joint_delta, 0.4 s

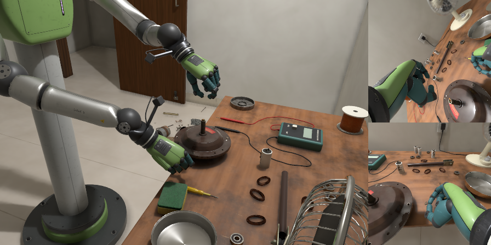R joints 49 12 -61 45 47 -27 51, 724 -46 765, 8 55 -83, 99 -17 -1, 0, tips 17 37 106, 19 52 108, 6 45 64, -10 42 58, -21 41 53. L joints 52 13 -49 75 11 -64 26, 727 71 937, 28 17 -94, -93 29 -22, 11, tips 18 -28 106, 18 -65 108, 6 -43 74, -10 -40 66, -21 -39 59. Camera 1103 -649 1318, -47 73 -50, 84 54 1

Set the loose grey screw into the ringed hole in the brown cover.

R490508545466779546270500t501502499i501497498m500500500r500500500l500500500 L497423547401525541569499t499499500i500501499m500499501l500500500
